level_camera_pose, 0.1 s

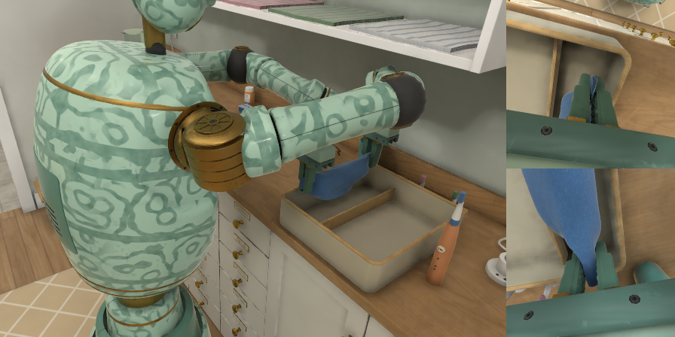R 322 485 913, 0 100 1, -60 0 80, 13. L 138 484 775, 0 100 -1, -60 0 80, 4. Base. Camera 600, 2 49 87, 100 -3 0
R580621478500600501440500580013 L534621444500600499440500580004 B500500500

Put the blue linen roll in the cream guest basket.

R581624478500600500440500580011 L535623444500600499440500580005
